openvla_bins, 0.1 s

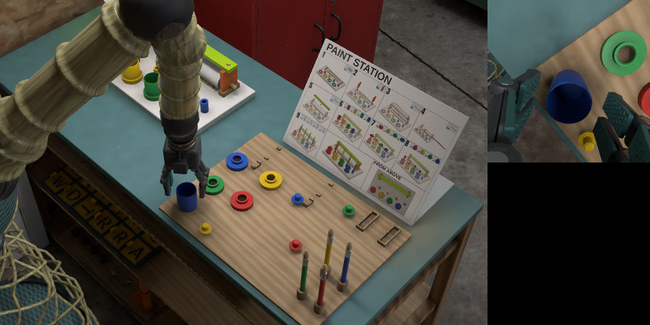R -140 55 1752, 0 68 73, 100 7 -6, 70. Base. Camera 1407, 0 -68 -73

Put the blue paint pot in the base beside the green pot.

128 130 131 128 128 128 159 128 128 128
